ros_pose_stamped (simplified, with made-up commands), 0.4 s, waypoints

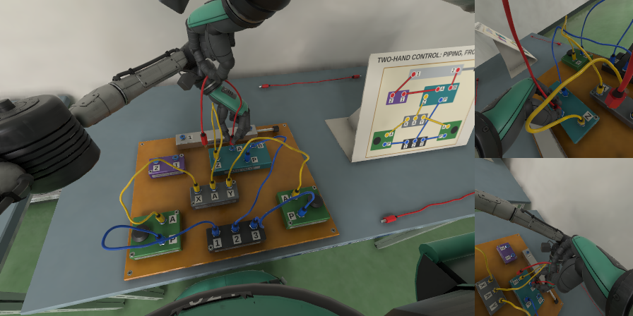R 444 -37 1109, 8 4 -100, 88 47 9, 0, tips 17 39 107, 19 52 108, 6 45 63, -10 43 56, -22 42 51. L 485 -84 895, -28 8 -96, 31 95 -1, 4, tips 16 -35 124, 25 -52 125, 7 -57 125, -10 -43 56, -22 -42 50. Base. Head -11 49. Camera 117 -15 1316, 57 -13 -81, -20 -98 2
right_pose: {position: {x: 0.4441, y: -0.0370, z: 1.1092}, orientation: {x: 0.514, y: 0.856, z: 0.038, w: 0.026}}
right_gripper: {position: 0.0000}
right_thumb: {thumb_x: 0.0175, thumb_y: 0.0390, thumb_z: 0.1073}
right_index: {index_x: 0.0191, index_y: 0.0520, index_z: 0.1082}
right_middle: {middle_x: 0.0063, middle_y: 0.0448, middle_z: 0.0629}
right_ring: {ring_x: -0.0101, ring_y: 0.0428, ring_z: 0.0556}
right_little: {little_x: -0.0219, little_y: 0.0419, little_z: 0.0508}
left_pose: {position: {x: 0.4849, y: -0.0840, z: 0.8950}, orientation: {x: -0.157, y: -0.977, z: -0.020, w: 0.145}}
left_gripper: {position: 0.0039}
left_thumb: {thumb_x: 0.0158, thumb_y: -0.0351, thumb_z: 0.1239}
left_index: {index_x: 0.0248, index_y: -0.0515, index_z: 0.1254}
left_middle: {middle_x: 0.0067, middle_y: -0.0565, middle_z: 0.1254}
left_ring: {ring_x: -0.0100, ring_y: -0.0428, ring_z: 0.0556}
left_little: {little_x: -0.0219, little_y: -0.0420, little_z: 0.0504}
base: {forward: 0.0000, left: 0.0000, turn_left: 0.000}
head: {pan: -0.199, tilt: 0.852}

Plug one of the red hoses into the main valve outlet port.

right_pose: {position: {x: 0.4442, y: -0.0371, z: 1.1076}, orientation: {x: 0.514, y: 0.856, z: 0.038, w: 0.026}}
right_gripper: {position: 0.0004}
right_thumb: {thumb_x: 0.0184, thumb_y: 0.0470, thumb_z: 0.1032}
right_index: {index_x: 0.0203, index_y: 0.0453, index_z: 0.1043}
right_middle: {middle_x: 0.0063, middle_y: 0.0446, middle_z: 0.0630}
right_ring: {ring_x: -0.0106, ring_y: 0.0421, ring_z: 0.0560}
right_little: {little_x: -0.0215, little_y: 0.0417, little_z: 0.0514}
left_pose: {position: {x: 0.4847, y: -0.0841, z: 0.8942}, orientation: {x: -0.158, y: -0.978, z: -0.015, w: 0.139}}
left_gripper: {position: 0.0000}
left_thumb: {thumb_x: 0.0178, thumb_y: -0.0519, thumb_z: 0.1180}
left_index: {index_x: 0.0219, index_y: -0.0441, index_z: 0.1225}
left_middle: {middle_x: 0.0059, middle_y: -0.0473, middle_z: 0.1211}
left_ring: {ring_x: -0.0103, ring_y: -0.0422, ring_z: 0.0558}
left_little: {little_x: -0.0214, little_y: -0.0416, little_z: 0.0505}
base: {forward: 0.0000, left: 0.0001, turn_left: 0.000}
